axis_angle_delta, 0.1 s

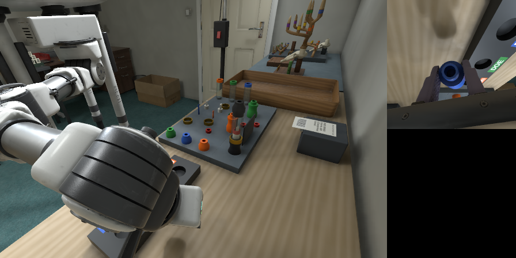R 793 -188 77, -20 39 -90, -89 -45 0, 36. Camera 947 -325 387, -50 68 -54, 82 57 -4

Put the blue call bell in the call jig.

position: -0.7 -0.5 0.4; rotation: -0.65 -0.36 0.67 6.7; gripper: 2.6
